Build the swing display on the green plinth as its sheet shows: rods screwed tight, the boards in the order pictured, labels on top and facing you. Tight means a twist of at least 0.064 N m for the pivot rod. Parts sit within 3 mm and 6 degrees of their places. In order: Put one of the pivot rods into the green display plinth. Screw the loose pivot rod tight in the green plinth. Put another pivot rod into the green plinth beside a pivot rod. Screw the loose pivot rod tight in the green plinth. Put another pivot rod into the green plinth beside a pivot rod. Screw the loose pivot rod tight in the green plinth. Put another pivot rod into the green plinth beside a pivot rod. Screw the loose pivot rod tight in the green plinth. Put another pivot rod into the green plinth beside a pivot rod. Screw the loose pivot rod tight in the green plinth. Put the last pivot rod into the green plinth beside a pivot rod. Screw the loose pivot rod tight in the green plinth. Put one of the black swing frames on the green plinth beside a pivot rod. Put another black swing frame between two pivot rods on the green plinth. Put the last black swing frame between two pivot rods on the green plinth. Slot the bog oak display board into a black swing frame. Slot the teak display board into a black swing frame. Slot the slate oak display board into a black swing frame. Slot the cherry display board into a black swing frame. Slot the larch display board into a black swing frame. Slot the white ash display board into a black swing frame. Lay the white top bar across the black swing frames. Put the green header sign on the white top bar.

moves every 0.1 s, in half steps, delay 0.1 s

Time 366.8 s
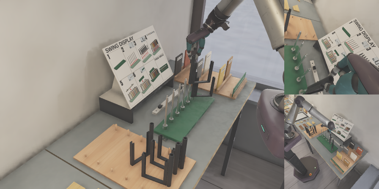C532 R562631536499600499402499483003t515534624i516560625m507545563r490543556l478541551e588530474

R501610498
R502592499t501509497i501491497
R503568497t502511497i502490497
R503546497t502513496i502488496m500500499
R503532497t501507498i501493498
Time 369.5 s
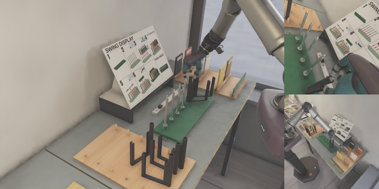C532 R562654536500600498401499483014t515526624i515569626m506542573r490540566l478539559e585541483

R494438484m500501501
R486418469t500498500i500501500m500501501e500444446
R470418439500508500500e496432424
R459432415501518498500e495426407
R460440404500544494500e501418385
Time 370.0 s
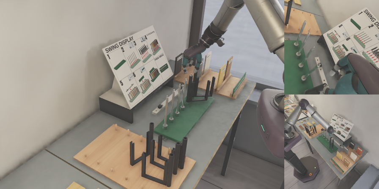C532 R559641531500600498401499485017t515524624i515570626m506544574r490540566l478539559e585530472

R473434408497570489500e511412364
R487416411493586483500
R495404407489588480500
R490402401487582481500
R485410397486574483500
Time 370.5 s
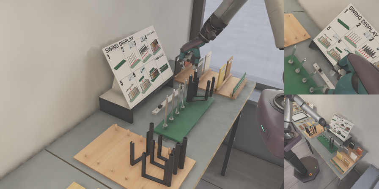C532 R554626512508599493406510534018t515524624i515570626m506544574r490540566l478539559e591513441

R479428402489566488500
R476444412490560491500
R475458417492556493500
R469474422493558496500e531492426
R464490425497562497500e511500428
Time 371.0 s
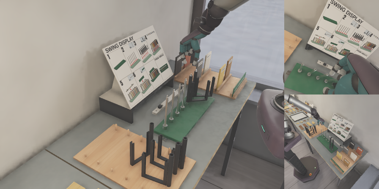C532 R550613492509598481432520570018t515524624i515570626m506544574r490540566l478539559e603507421

R460502425500566500500e486508421
R452522429506576500500e443530391
R445542431512588502500e401560364
R437564437519598499500e367592350
R432580442522602496500e360618362
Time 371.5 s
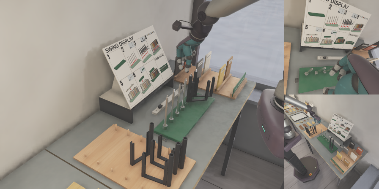C532 R540616478499598482476518595018t515524624i515570626m506544574r490540566l478539559e590514398

R432590448523604492500e356642382
R435594453522604490500
R440584455518604489500
R445572452514604489500
R446556436507586492500
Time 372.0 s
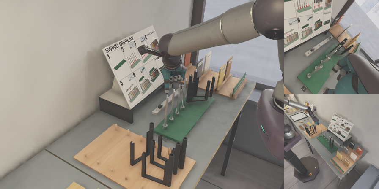C532 R526633468498600499547502588018t515524624i515570626m506544574r490540566l478539559e563545379

R444542414504558495500
R444540402499530498500
R448548403
R463552428
R478552460
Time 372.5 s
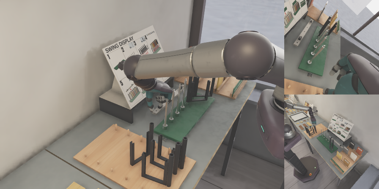C532 R514644450502600502573497568018t515524624i515570626m506544574r490540566l478539559e557559376

R494536486
hold
R502506501
hold
hold
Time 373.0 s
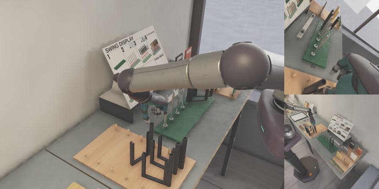C532 R512650447502600501573498568018t515524624i515570626m506544574r490540566l478539559e556561375

hold
hold
R503498505
R504498507
hold
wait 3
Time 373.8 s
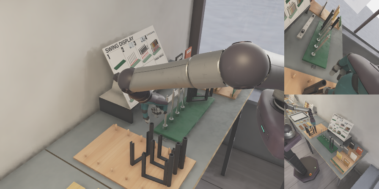C532 R512650448501600501573498568018t515524624i515570626m506544574r490540566l478539559e555561376

R502510501
R504522501
R503538503
R503546503
R501544502
R501536502
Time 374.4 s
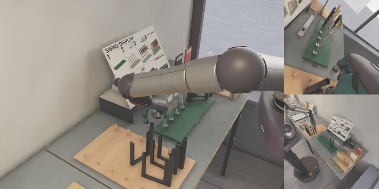C532 R512657448502600501573498568018t515524624i515570626m506544574r490540566l478539559e554565376

hold
hold
hold
R502500501t500505500i500494500
hold
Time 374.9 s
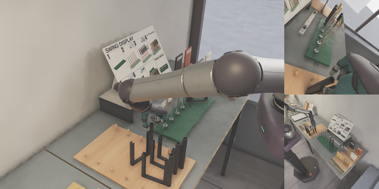C532 R512659448502600501573498568016t515525624i515569626m506544574r490540566l478539559e553567376

Rt500505500i500494500
Rt500504500i501493500
Rt500504500i501494500
Rt500504500i501493500
Rt500502499i500496498
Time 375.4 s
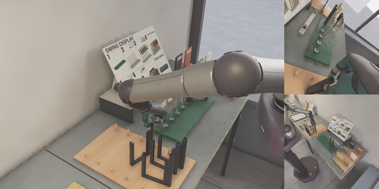C532 R512659448502600501573498568006t515531625i516560626m506544574r490540566l478539559e553567376

Rt501508498i501490497m500500498r500500499l501500499
Rt501514496i502486495m500500497r500500497l501500497
Rt502516495i503485495m500500497
Rt501514496i502487496m500500497r500500497l501500497
Rt501508498i501492498m500500497r500500497
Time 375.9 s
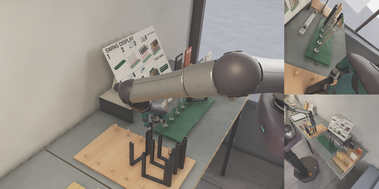C532 R512659448502600501573498568003t515532624i516558626m506544571r490540563l479539556e553567376

Rm500500497l500500498
Rm500500497r500500497l500500498
Rm500500497l500500498
hold
Rm500500497r500501498l500501499
R503492503
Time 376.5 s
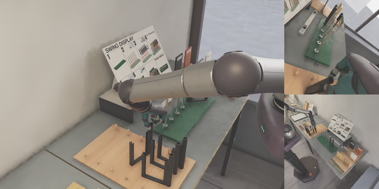C532 R512659448502600501573498568004t515532624i516558626m507544566r490540559l479540553e553567376

R503480503
R503452503m500501499r499501499l500501499
R502422501
R502392501
R504372501t501511497i502490496r500501499e533440495
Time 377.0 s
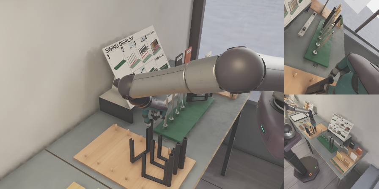C532 R512651448501600501573498568005t515532624i516558626m507545564r490542557l478541552e556560376

R509362511t501512497i502489496e535436500
R518362524t501514495i502487495m500500499r500501499
R527374542500496500500t502516495i502486495
R536394555502492499500t502518494i503484494
R535420556502480499500
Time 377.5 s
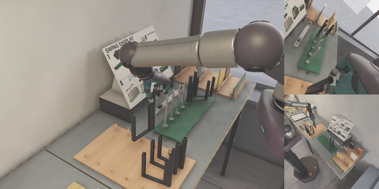C532 R515625452501600501573498569004t515532624i516557626m507545563r490543556l478541551e563547377

R527444550502468499500
R514460544502458499500
R504464541502454499500
R498464543502452499500
R495460546502450501500
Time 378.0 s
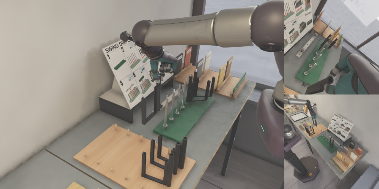C532 R518614461502600503554497584004t515533624i517557626m507545563r490543556l478541551e569538379

R491458552502450501500
R488456553501450502500
R485454556499450502500
R485454558499450502500
R487452563499450502500
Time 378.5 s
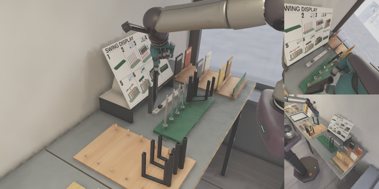C532 R516605472500600504521496598004t515533624i517557626m507545563r490543556l478541551e575528386

R491452566499450502500
R494452569501452502500
R498454570501452502500
R502456570502452501500
R505458568502450501500
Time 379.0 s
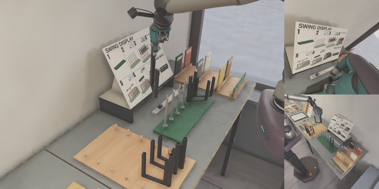C532 R513596485499600503486497599004t515533624i517557626m507545563r490543556l478541551e583518399

R510462566501450502500t503518494
R517466563501450502500
R524472559501450502500
R530478555503450503500
R536484546505450504500
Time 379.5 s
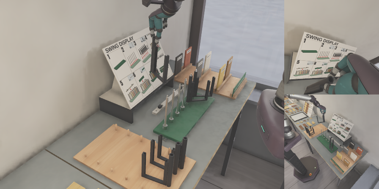C532 R516590498497600503453496588003t515533624i517557626m507545563r490543556l478541551e594510416

R541492537507452506500
R546500528507452506500
R551506524507452506500
R557512517508450507500
R564518515508450509500
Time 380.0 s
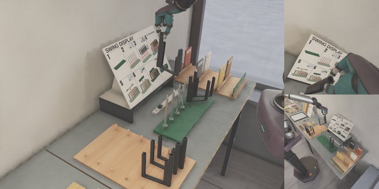C532 R524589505493600505426491567003t515533624i517557626m507545563r490543556l478541551e606506426

R568524510508450509500
R571528507507452511500
R572530505507452511500
R572530505507452512500
R569528506507450512500
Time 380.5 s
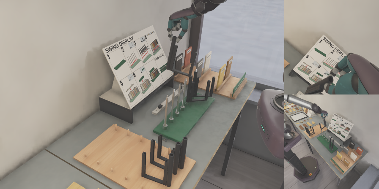C532 R537595506484599506409483537003t515533624i517557626m507545563r490543556l478541551e612506431

R565526507505450512500
R558524509503450511500
R553522512502450509500
R545518516502450509500
R540512518500452508500
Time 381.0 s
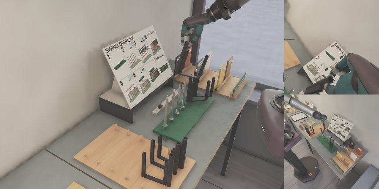C532 R549600508475597502403475503003t515533624i517557626m507545563r490543556l478541551e608508441

R542508535498458506500
R554506564499472504500
R560518585
R560538587t504517494e476542589
R546552568
